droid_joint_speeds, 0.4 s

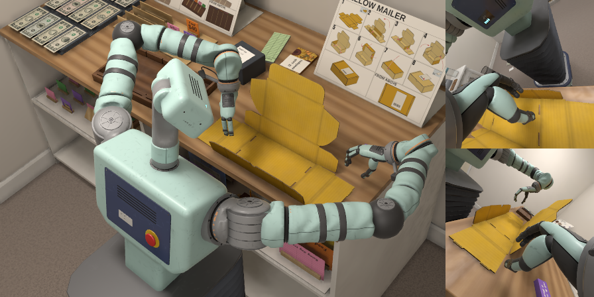R joints 78 68 -69 69 -59 95 67, 540 -244 885, -19 33 -93, -4 94 34, 41, tips 13 12 105, 17 66 106, 4 66 106. L joints 109 66 -91 111 -75 83 78, 422 129 926, 14 13 -98, 72 67 18, 43, tips 13 -11 105, 18 -68 106, 3 -66 105. Torso joints 168. Base. Camera -508 -832 2230, 47 50 -72, 67 -74 -8

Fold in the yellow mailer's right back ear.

[0.00, 0.00, 0.00, -0.01, 0.00, 0.01, -0.01, 0.64, 0.000, 0.008, 0.000, 0.000, -0.004, 0.000, 0.000, -0.002, -0.001, 0.04, -0.37, 0.00, 0.01, -0.11, 0.09, -0.33, 0.65, 0.000, -0.002, -0.002, 0.000, 0.009, -0.002, 0.000, 0.003, 0.000, 0.000, 0.000, 0.000, 0.000]
